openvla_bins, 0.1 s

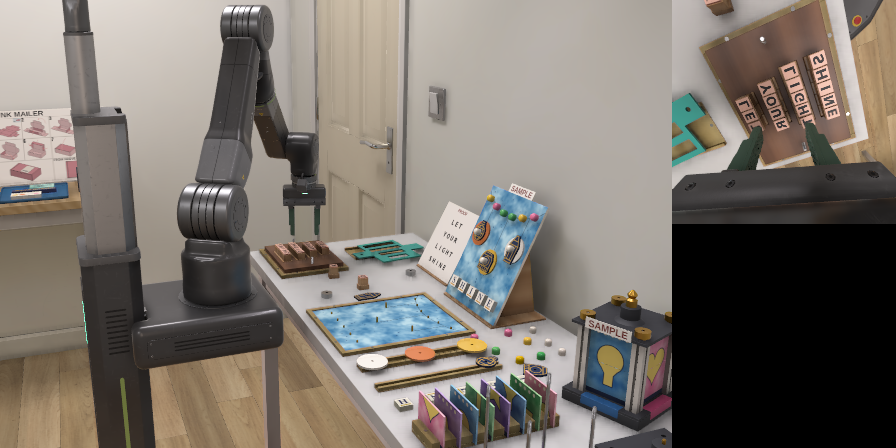R -84 16 1984, 0 96 29, -100 2 -7, 52. Base. Camera 653, -1 -96 -28

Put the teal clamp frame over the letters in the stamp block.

150 127 131 128 150 135 121 128 128 128
